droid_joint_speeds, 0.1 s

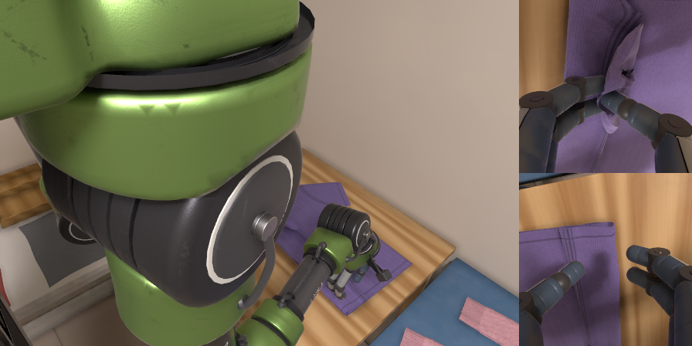R joints -13 -2 103 -13 -63 -160, 513 -141 86, 0 0 -100, -100 8 0, 40, tips 0 -29 145, 12 28 147, -12 28 147. L joints -13 -2 93 -22 -42 -152, 560 146 49, 22 2 -98, 97 8 22, 0, tips 0 4 140, 12 -6 143, -12 -7 144. Torso joints 716. Base. Camera -9 -394 819, 53 57 -63, 76 -65 5

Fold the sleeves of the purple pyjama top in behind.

[0.00, 0.00, 0.00, 0.00, 0.00, 0.00, 0.68, 0.000, 0.000, 0.000, 0.000, 0.000, 0.000, 0.000, 0.000, 0.000, -0.06, -0.11, 0.07, -0.37, 0.27, 0.31, 1.00, 0.000, 0.000, 0.000, 0.000, 0.000, 0.000, 0.000, 0.000, 0.000, 0.000, 0.000, 0.000, 0.00]
